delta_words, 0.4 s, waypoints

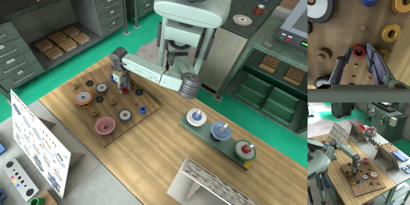R -143 786 636, 0 100 0, 64 0 77, 42. Base. Camera 835, 4 82 57, 100 -5 0

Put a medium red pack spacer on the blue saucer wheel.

R right 0 tipaway 0 close 20 B500500500
